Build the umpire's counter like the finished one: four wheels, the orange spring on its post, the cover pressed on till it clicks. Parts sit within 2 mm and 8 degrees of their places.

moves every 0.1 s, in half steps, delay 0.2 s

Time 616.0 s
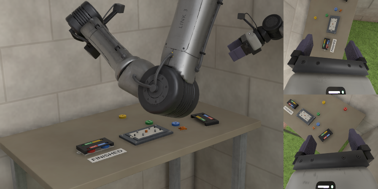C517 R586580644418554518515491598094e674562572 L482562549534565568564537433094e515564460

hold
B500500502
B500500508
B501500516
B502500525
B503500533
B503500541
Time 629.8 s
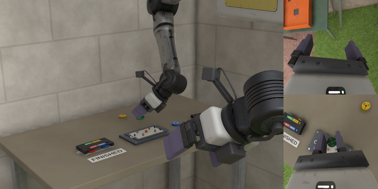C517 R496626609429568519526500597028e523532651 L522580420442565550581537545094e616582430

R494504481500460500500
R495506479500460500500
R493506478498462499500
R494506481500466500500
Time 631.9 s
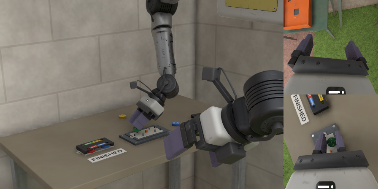C517 R493634599432568473463500593028e522531651 L522580420442565550581537545094e616582430

R500510500
R500512500
R500512500
R500508500
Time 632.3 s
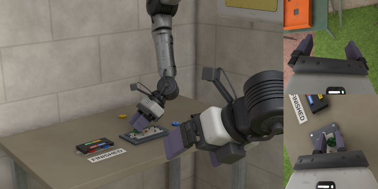C517 R493636599432568473463500593028e522533650 L522580420442565550581537545094e616582430

hold
hold
R500506500501500498510
R500506500501500498505e493502496
hold
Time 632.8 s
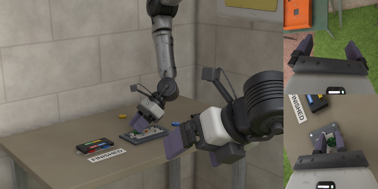C517 R493636599432568473463500593028e522533650 L522580420442565550581537545094e616582430

hold
hold
hold
R500492500
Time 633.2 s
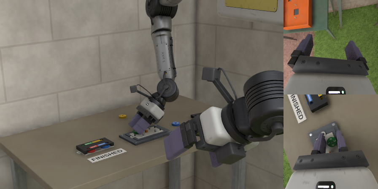C517 R493637599432568473463500593033e522534650 L522580420442565550581537545094e616582430

R500482500
R502470513
R506464532
R512466556502498496507
R516472578501498494500
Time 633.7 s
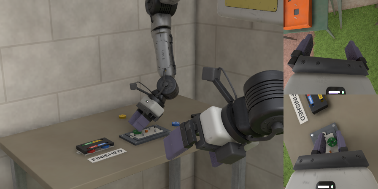C517 R493634599432568473463500593033e521531651 L522580420442565550581537545094e616582430

R518478595501498494500
R521482603503498495500
R521488606503496495500
R520492608503496495500
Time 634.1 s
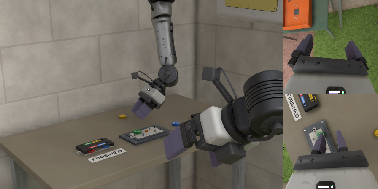C517 R496628614435571473462500593037e522519655 L522580420442565550581537545094e616582430

R521496610502498492500
R522496609502498492500
R522500609504498493500
R522502609503496495500
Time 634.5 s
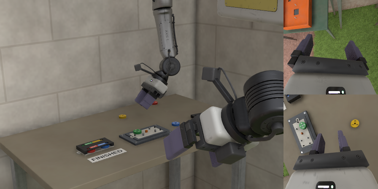C517 R501626639439574473460500592040e523510658 L522580420442565550581537545094e616582430

R523504607503496495500
R523506607504498493500
R521510603504498493500
R519512598503498495500
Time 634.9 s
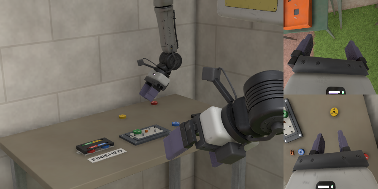C517 R505626659442577473457500590040e524510658 L522580420442565550581537545094e616582430

R515514587502498496500
R515516575503500495500
R513516561504500497500
R509518548504500497500
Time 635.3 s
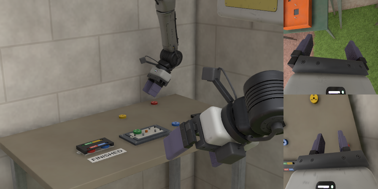C517 R508628679446580473456501590040e527517658 L522580420442565550581537545094e616582430

R507520533
R501518519
R501512507500500500500
R501506503
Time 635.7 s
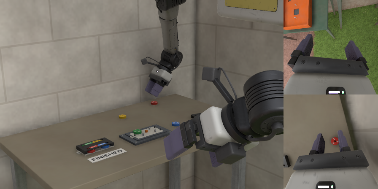C517 R511632689448581474456500590040e531526656 L522580420442565550581537545094e616582430

hold
hold
hold
R499510502
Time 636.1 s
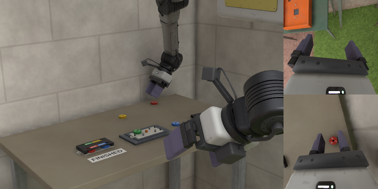C517 R511633690448581474455500590040e532529655 L522580420442565550581537545094e616582430

R500522504
R503530504
R503528504
R501520503
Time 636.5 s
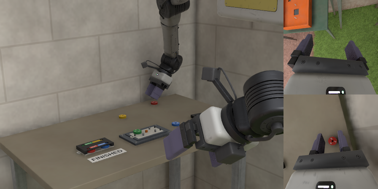C517 R511636691448581474455500590040e533532655 L522580420442565550581537545094e616582430

R500514500
hold
hold
hold
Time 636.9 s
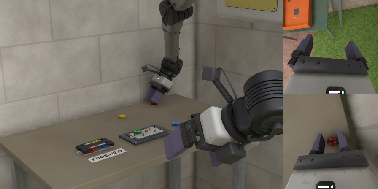C517 R511640691448581474455500590040e535538652 L522580420442565550581537545094e616582430

R500500500500500500484
R500502500
hold
hold
hold
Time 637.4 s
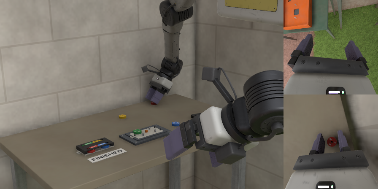C517 R511640691448581474456500590040e536539652 L522580420442565550581537545094e616582430

hold
hold
R500500500500500500494
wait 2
R500488500500500500492
R499476497
R497466489502510501500
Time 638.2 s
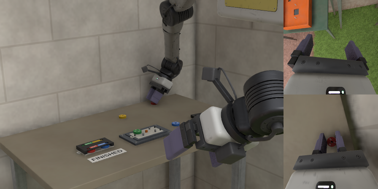C517 R511640691448581474455500590028e536539652 L522580420442565550581537545094e616582430

R493466474500518500500
R492472460500528500500
R490478450500532500500
R491482443498536499500
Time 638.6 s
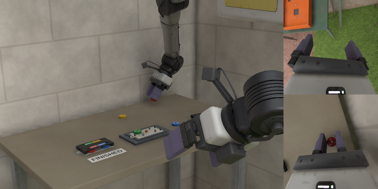C517 R510634688446581479463500593028e530524657 L522580420442565550581537545094e616582430

R492486442498538499500
R492488442500540500500
R492490442500540500500
R491492443500538500500
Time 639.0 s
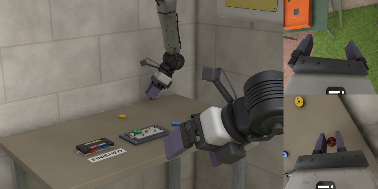C517 R509631678443582492486500599028e527515658 L522580420442565550581537545094e616582430

R493492444500538500500
R493494444500540500500
R493494444499540502500
R491496443499540502500
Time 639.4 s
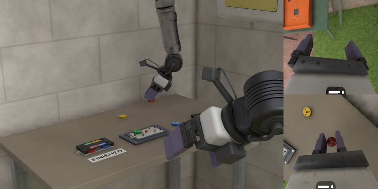C517 R507629666443582508513499599028e525510658 L522580420442565550581537545094e616582430

R493496444500540500500
R494498443500540500500
R494498443500538500500
R496498444500538500500
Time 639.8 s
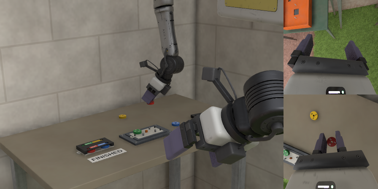C517 R506628654447581524541500591028e523510658 L522580420442565550581537545094e616582430

R496498444500540500500
R497500442500540500500e488530489
R494500443500540500500
R492500442500538500500
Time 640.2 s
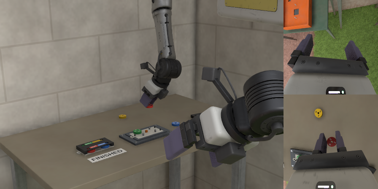C517 R505627643455581537564500577028e523514657 L522580420442565550581537545094e616582430

R496502444500538500500
R497502440500540500500
R496502439500540500500
R496504439500540500500
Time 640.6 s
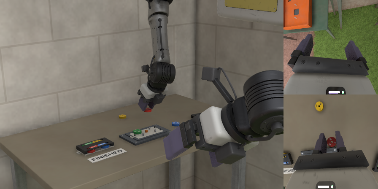C517 R504627631467581548583500556028e520522654 L522580420442565550581537545094e616582430

R497506442500538500500
R497506442500538500500
R495506441500538500500
R497508442500538500500
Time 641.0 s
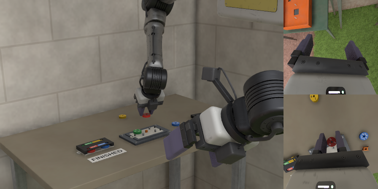C517 R503628618482581555595500531028e518531649 L522580420442565550581537545094e616583430

R497508444500536500500
R498510452500530500500
R498512461500526500500
R499512468500522500500
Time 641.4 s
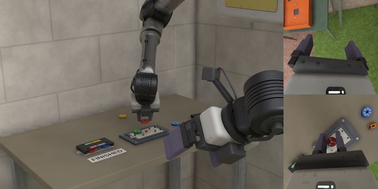C517 R503629606498581558600500504028e516541643 L522580420442565550581537545094e616583430

R498512474500516500500
R499514481500510500500
R499514488500506500500
hold
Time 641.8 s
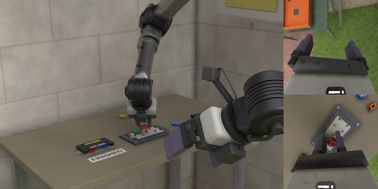C517 R502632599507581558599500488028e515547638 L522580420442565550581537545094e616582430

hold
R499500502
hold
hold
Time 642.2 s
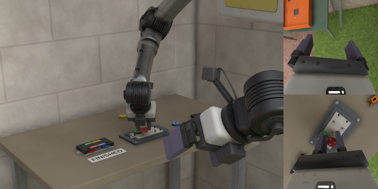C517 R502634598509581557599500486028e515549636 L522580420442565550581537545094e616582430

R499504497
R497506496
R497508496
R499506497
R501508498
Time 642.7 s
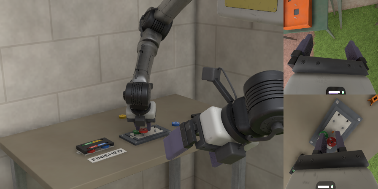C517 R502634597509581557599500486028e515550636 L522580420442565550581537545094e616582430

R500508500
R500512500
R500512500
R500510500
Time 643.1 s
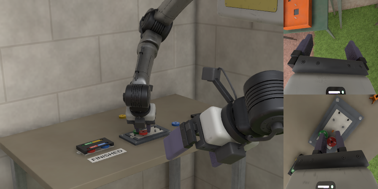C517 R502636597508581557599500486028e515551635 L522580420442565550581537545094e616582430

hold
hold
R500502500500500500510
R500502500500500500505
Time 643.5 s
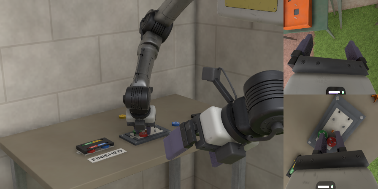C517 R502637597508581558599500486028e516552634 L522580420442565550581537545094e616582430

hold
hold
hold
hold
R500496500
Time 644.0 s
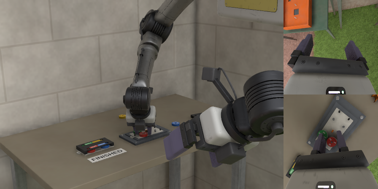C517 R502638597508581558599500486033e516552634 L522580420442565550581537545094e616583430

R500486500
R499476502
R495468509504492500500
R492466516509484500507
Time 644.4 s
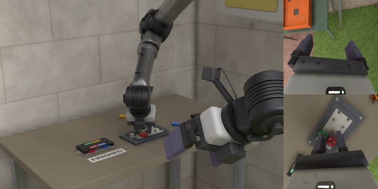C517 R502636597508581557599500486033e516551635 L522580420442565550581537545094e616583430

R489468521512474499500
R487472525514470498500
R485476528516466499500
R484478530515464501500
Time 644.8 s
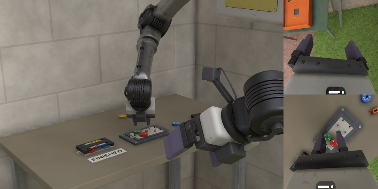C517 R500629601501578563600500499033e514548637 L522580420442565550581537545094e616582430

R486482531512464502500
R484484530512464504500
R484486530512462504500
R484488530510462503500
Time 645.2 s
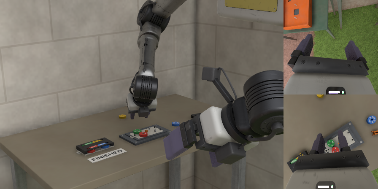C517 R497625607483571568597500524040e514544639 L522580420442565550581537545094e616582430

R486490531509462505500
R484492530509462505500
R486492531507462504500
R486494531506462505500
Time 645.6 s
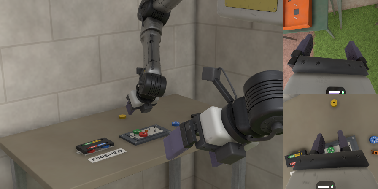C517 R493622614460565565585500552040e515538644 L522580420442565550581537545094e616582430

R486494531504462505500
R487496529504462505500
R486496531503462504500
R486498531503460504500
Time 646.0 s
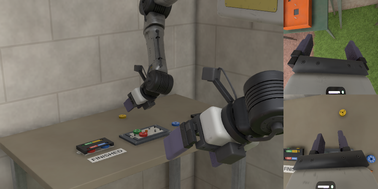C517 R491621619444562556571500571040e516533647 L522580420442565550581537545094e616582430

R485500533503460504500
R486502531501462503500
R486502531501462503500
R487502529499462502500
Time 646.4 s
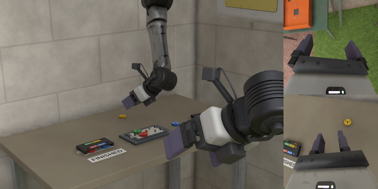C517 R487621626428559537546500589040e518525652 L522580420442565550581537545094e616582430

R487504529500460500500
R488504532500460500500
R488506532501460498500
R488506532499462497500
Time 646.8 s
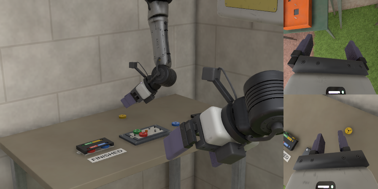C517 R485622631421558518522500597040e519520654 L522580420442565550581537545094e616582430

R487508529499462497500
R487510529500462496500
R489512530500462496500
R489514530501462494500
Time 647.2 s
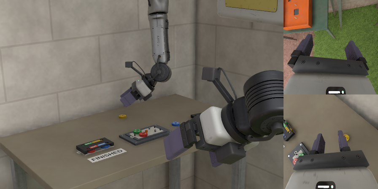C517 R482623638420559496495500600040e520516655 L522580420442565550581537545094e616582430

R490516528501464494500
R490518524501466494500
R492518520504470493500
R494518520504474493500
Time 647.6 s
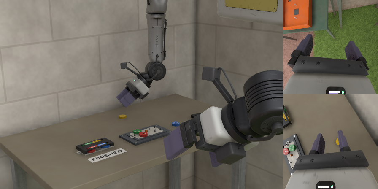C517 R480626644426563476469500595040e521516656 L522580420442565550581537545094e616582430

R493516517503480495500
R496518512503484495500
R496518507502490496500
R498514504501494498500
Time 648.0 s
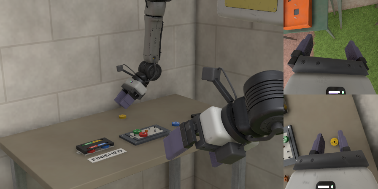C517 R479630648434566465453500588040e520518655 L522580420442565550581537545094e616582430

R499508502
hold
hold
hold
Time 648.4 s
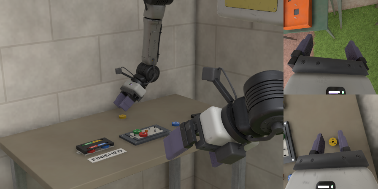C517 R478633649436568463450500586040e520521654 L522580420442565550581537545094e616582430

R500512500e493512492
R500522500
R498528499
R502528501
R501522503 L500500500
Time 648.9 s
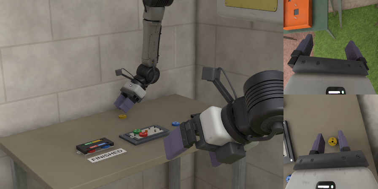C517 R478635649436567463450500587040e519524652 L522580420442565550581537545094e616582430

R500516500
hold
hold
hold
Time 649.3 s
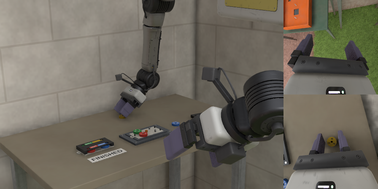C517 R478639649436567463450500587040e519529650 L522580420442565550581537545094e616582430

R499500502500500500484
hold
R500502500
hold
hold
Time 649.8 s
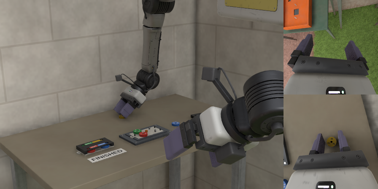C517 R478640649436568463450500587040e519529650 L522580420442565550581537545094e616582430

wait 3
R500500500500500500494
hold
hold
R500486500500500500492
R501474498500502500500
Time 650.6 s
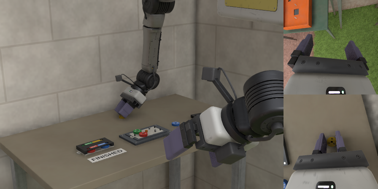C517 R478640649436568463450500587028e519529650 L522580420442565550581537545094e616582430

R502468496500510500500
R505472491500518500500
R509476487499528502500
R510480485499534502500
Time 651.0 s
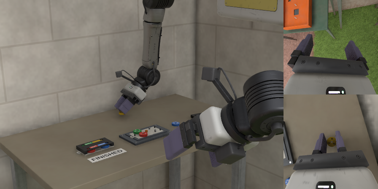C517 R478635648435568466454500589028e519524652 L522580420442565550581537545094e616582430

R511484483500538500500
R511488483500538500500
R513488484500540500500
R513490484500540500500
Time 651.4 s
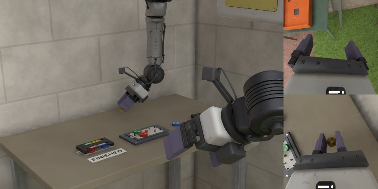C517 R481631645428567483477500597028e520519654 L522580420442565550581537545094e616582430

R514492482500540500500
R512494481500538500500
R514494482500540500500
R513494484500540500500
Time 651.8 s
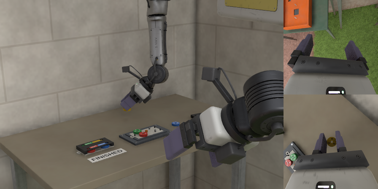C517 R483629642426567503505500600028e520518655 L522580420442565550581537545094e616582430

R513494484500540500500
R513496484500540500500
R514496482500540500500
R514496482500538500500
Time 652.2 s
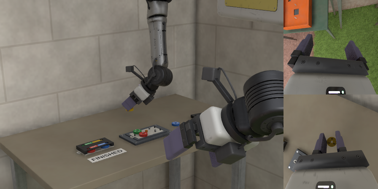C517 R486628638430567524532500595028e520519654 L522580420442565550581537545094e616582430

R514496482500538500500
R516498483500540500500
R516498482500540500500e487522486
R516498482500540500500
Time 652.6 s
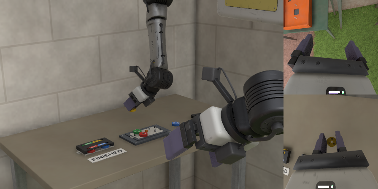C517 R489627635439567542557500582028e519523653 L522580420442565550581537545094e616582430

R514498482500540500500
R516500483500540500500
R516500482500538500500
R517500480500538500500
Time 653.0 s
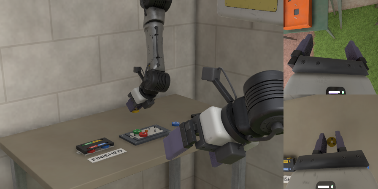C517 R492627631454568558578500563028e517527650 L522580420442565550581537545094e616582430

R516500479500540500500
R516500482500540500500
R516500482500540500500
R516500482500540500500
